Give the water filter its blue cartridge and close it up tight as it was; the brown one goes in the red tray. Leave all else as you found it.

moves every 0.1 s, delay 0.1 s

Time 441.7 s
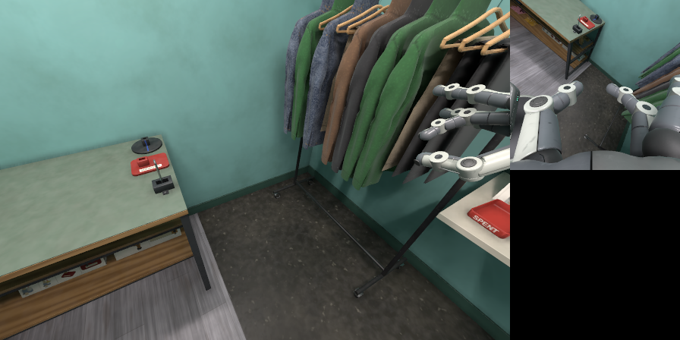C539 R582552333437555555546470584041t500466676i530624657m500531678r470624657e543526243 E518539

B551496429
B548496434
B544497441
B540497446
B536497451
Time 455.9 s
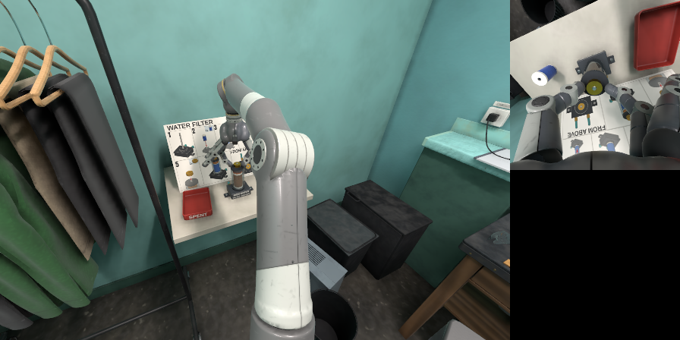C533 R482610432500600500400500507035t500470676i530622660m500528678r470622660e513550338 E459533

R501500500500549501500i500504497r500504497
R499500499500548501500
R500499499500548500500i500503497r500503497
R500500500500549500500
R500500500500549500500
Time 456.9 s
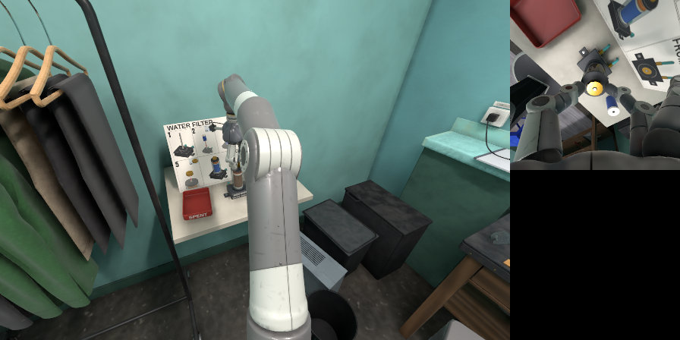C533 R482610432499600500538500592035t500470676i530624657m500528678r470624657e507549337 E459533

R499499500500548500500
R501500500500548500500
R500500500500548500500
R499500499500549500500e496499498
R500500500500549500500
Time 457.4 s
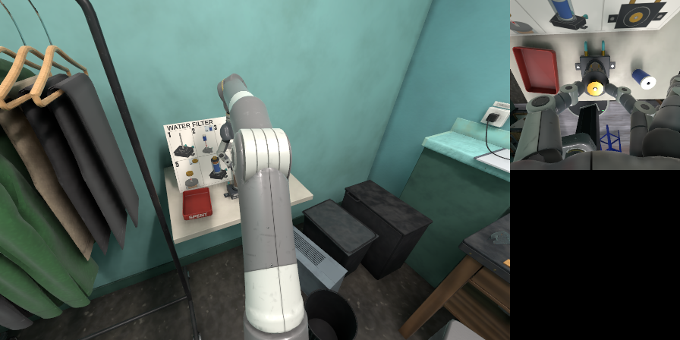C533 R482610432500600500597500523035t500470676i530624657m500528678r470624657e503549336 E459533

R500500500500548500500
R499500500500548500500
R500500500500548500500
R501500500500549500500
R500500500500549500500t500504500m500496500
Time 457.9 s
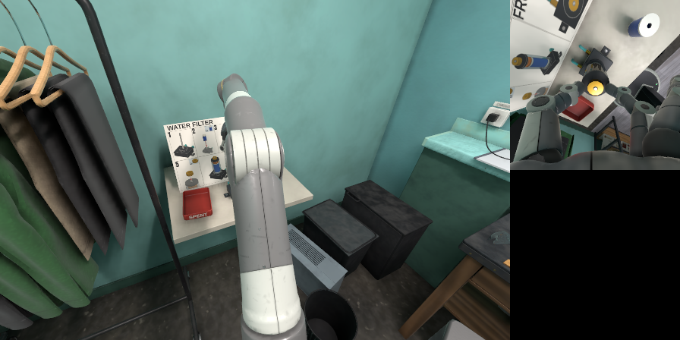C533 R482610432500600500576500434035t500470676i530624657m500528678r470624657e499548335 E459533

R499500500500549500500t500505500e496500499
R500500500500548500500m500496500
R501500500500531500500t500505500m500495500
R500500499500511500500t500502499i500499501m500497499r500499501
Rt500504499i500495504m500492498r500495504
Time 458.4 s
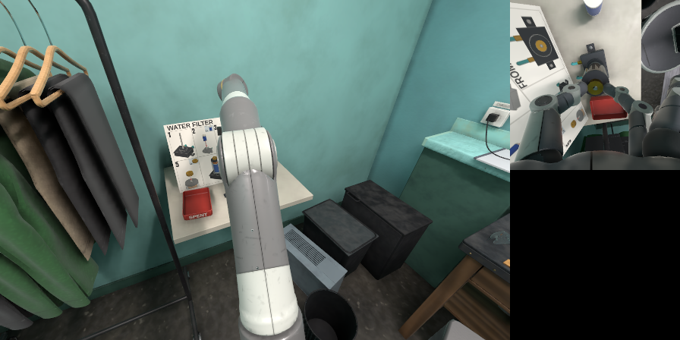C533 R482610432500600500510500400026t500475676i530624657m500524678r470624657e496548334 E459533

Rt500507497i500493506m500489496r500493506
R500499500i500492506r500492506
R500499500500497500500t500508498i500492506m500489497r500492506
R500499500500480500500i500492506r500492506
R500499500500460500500i500492505r500492505
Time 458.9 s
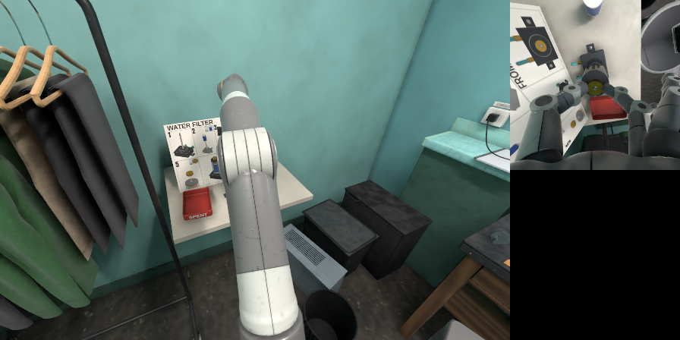C533 R482610432500600500516500401024t500475675i530615665m500523678r470615665e496548334 E459533

R501499500500451500500i500492505r500492505
R501500500500449500500i500492505m500489496r500492505
R500500500500450500500i500492505r500492505
R500500500500450500500i500492505r500492505
R500500500500449500500i500492504r500492504
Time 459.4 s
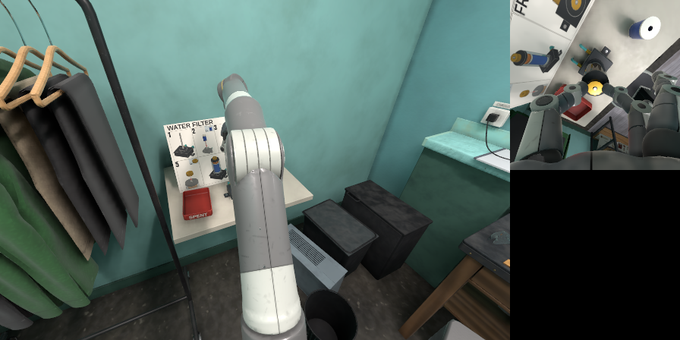C533 R482610432500600500589500454023t500476676i530603673m500522678r470603673e499548335 E459533

R500500500500449500500e510500502
R500500500500449500500
R500500500500450500500i500498501r500498501
R500500500500450500500
R500500500500451500500
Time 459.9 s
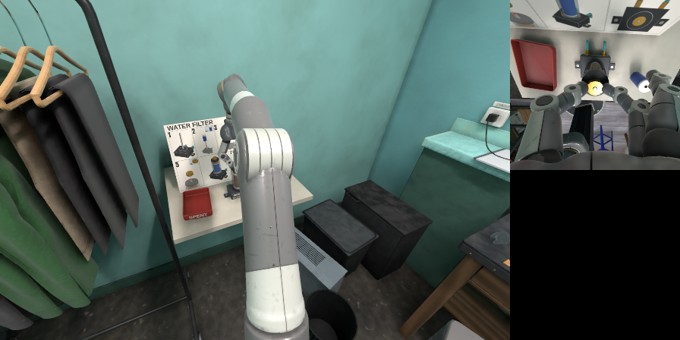C533 R482610432500600500588500548023t500476676i530596676m500522678r470596676e504548336 E459533

R500500500500451500500
R500500500500452500500
R500500501500452500500
R500500500500452500500e509503503
R499500500500452500500
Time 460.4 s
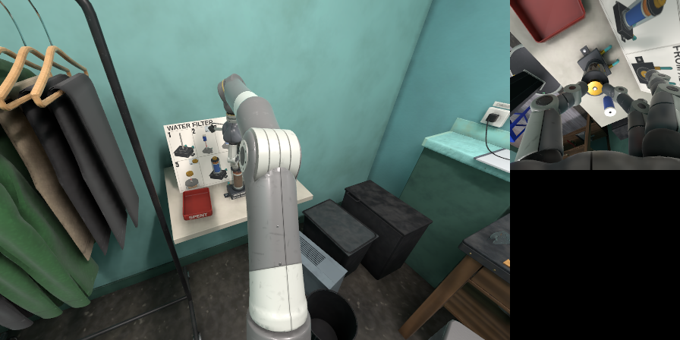C533 R482610432500600500512500599023t500476676i530595676m500522678r470595676e507549337 E459533

R500500500500452500500
R500500500500452500500
R500500500500452500500
R500500500500451500500
R499500500500452500500
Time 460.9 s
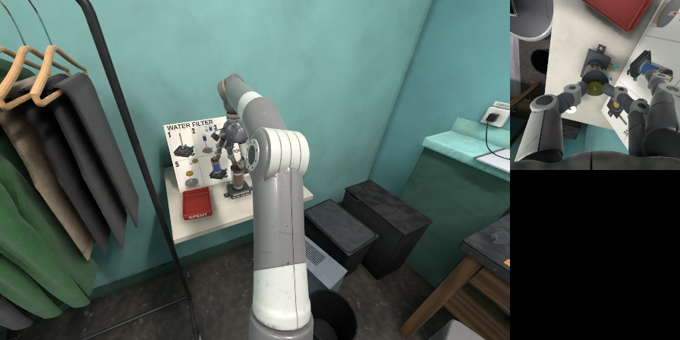C533 R482609432499600500427500569023t500476676i530595676m500522678r470595676e510550338 E459533

R499500500500452500500
R500500500500452500500e508502503
R500500500500451500500
R500500500500452500500
R499500500501452499500
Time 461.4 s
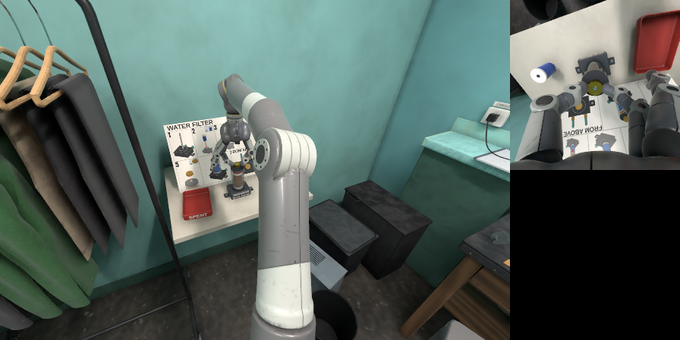C533 R482610432499600500402499482023t500476676i530595676m500522677r470595676e514551339 E459533

R500500500501453500500t500506498m500491497
R500500500500466500500t500502499m500496499
R500501500499483500500t500499500m500501500
R499500500500494500500t500498500m500502500
Rt500497500m500503500
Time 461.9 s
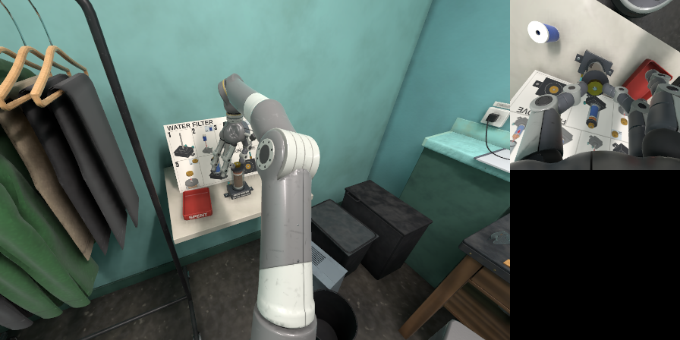C533 R482610432499600500430499428025t500475676i530595676m500523678r470595676e515551339 E459533

Rt500496500m500504500
R500500500m500503500
R500500500500502500500t500497500i500510495r500510495
R500500500500517500500i500517491m500501500r500517491
R500500500500537500500i500519489m500501500r500519489e498500500
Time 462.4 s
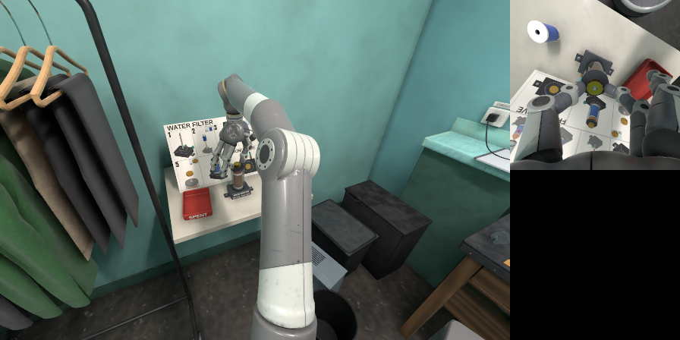C533 R482610432499600500427500432034t500470676i530600674m500527678r470600674e515551339 E459533

R500500500500547500500i500515490r500515490
R501500500500548500500i500511492r500511492
R500499500500548500500i500509493r500509493
R500500500500549500500i500506494r500506494
R500500500500549501500i500504496r500504496
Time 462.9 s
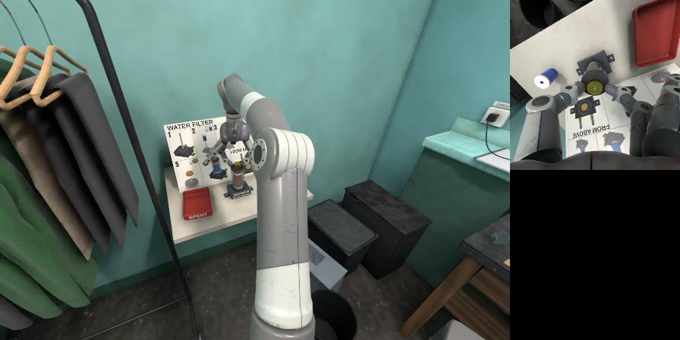C533 R482610432500600500401500514035t500470676i530621660m500528678r470621660e513550339 E459533

R500500499500549501500e498499499
R500499499500549500500
R500500500500548500500
R499500500500548500500
R500500500500549500500
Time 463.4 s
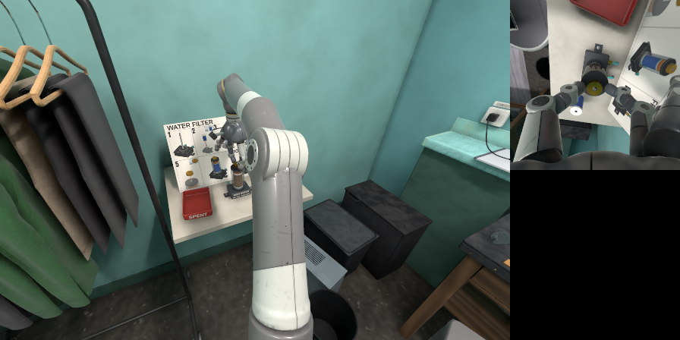C533 R482609432500600500454500589035t500470676i530624657m500528678r470624657e510550338 E459533

R500500500500548501500
R500500500500548501500
R500500500500548500500
R500499500500548500500e497498498
R500499499500549500500
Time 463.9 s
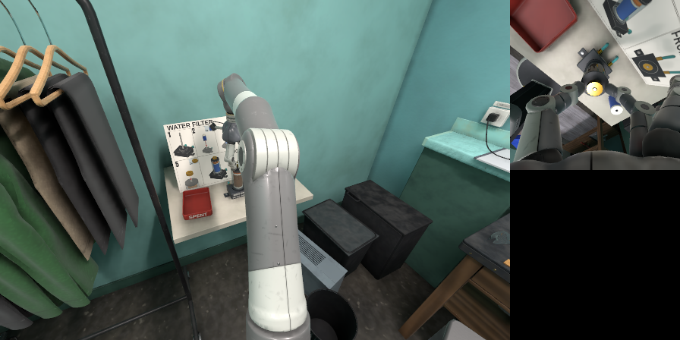C533 R482610432500600500545500589035t500470676i530624657m500528678r470624657e506549337 E459534

R501500500500549500500
R499500500500548500500
R499500500500548500500
R500500500500549500500
R501500500500549500500
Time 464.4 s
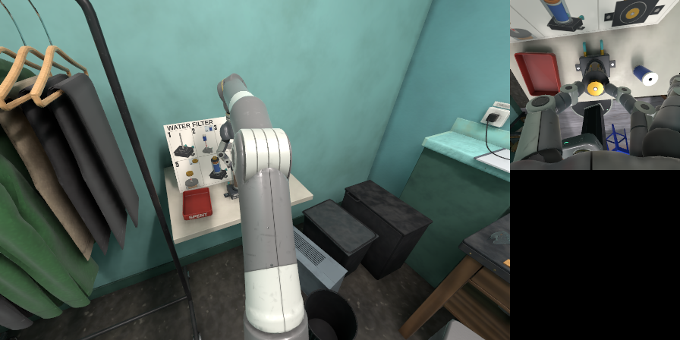C533 R482610432500600500599500515035t500470676i530624657m500528678r470624657e503549336 E459533

R500500500500548500500e497499498
R500500500500548500500
R500500500500549500500
R499500500500549500500
R500500499500549500500t500505500m500496500
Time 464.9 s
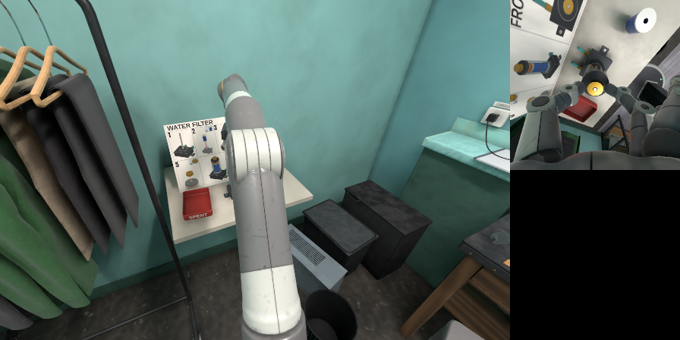C533 R482610432500600500570500429035t500470676i530624657m500528678r470624657e499548335 E459533

R501500500500549500500
R500500500500542500500t500505500m500496500
R499500500500522500500t500504500m500496500
R500500500500506500500t500502499m500497499
Rt500505499i500496504m500493498r500496504
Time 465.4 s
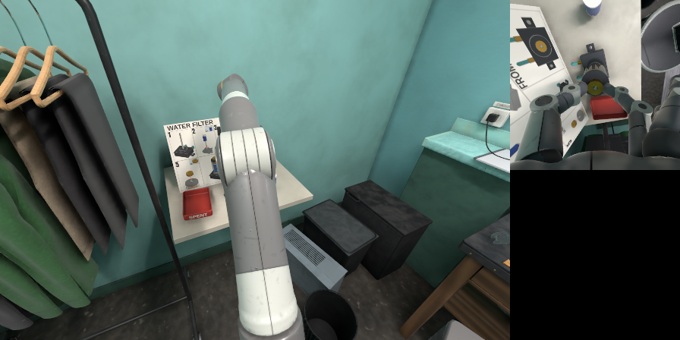C533 R482610432500600500509500400026t500475676i530624657m500524678r470624657e496548334 E459533

Rt500507497i500493506m500489496r500493506
Rt500507498i500493506r500493506
R500499500500491500500t500507498i500492506m500489497r500492506
R500499500500471500500i500492506r500492506
R501499500500456500500i500492506r500492506e510500502
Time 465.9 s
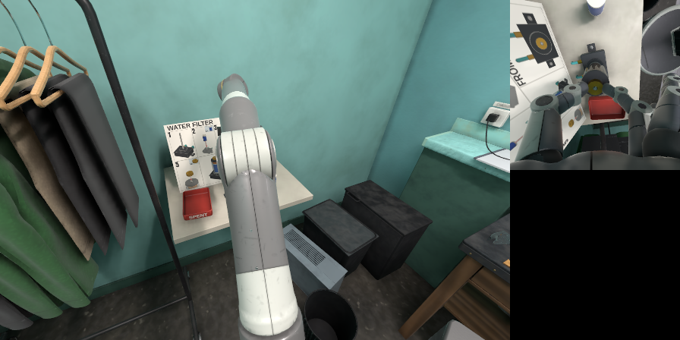C533 R482610432500600500521500402023t500476675i530616664m500523677r470616664e496548334 E459533

R500499500500450500500i500492505r500492505
R500499500500449500500i500492505r500492505
R500500500501449500500i500492504r500493504
R500500500501450500500i500492504r500492504
R500500500500450500500
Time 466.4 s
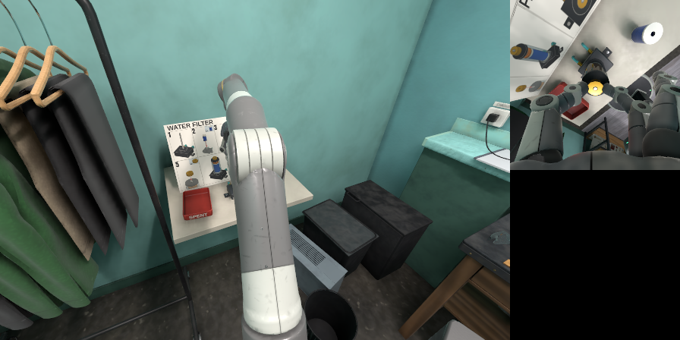C533 R482610432499600500592501461023t500476675i530603672m500523678r470604672e500548335 E459533

R500500501500449500500i500493503r500494503
R500500501500449500500r500494502
R500500500500449500500e509502503
R500500500500450500500
R500500501500452500500
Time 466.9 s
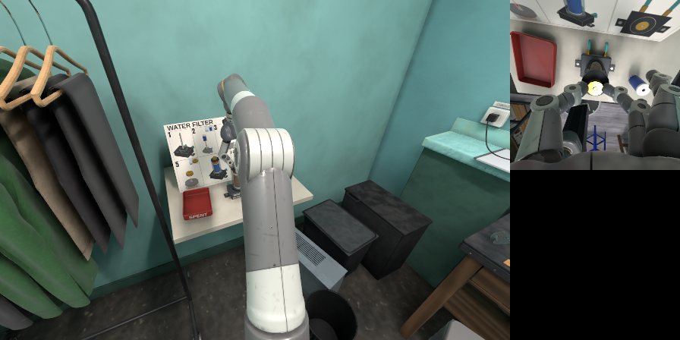C533 R482609432500600500583500555023t500476676i530595676m500522678r470594676e504548336 E459533

R500500501500452500500
R500500500500451500500
R499500500500452500500
R499500500500452500500
R499500500500452500500e509502503
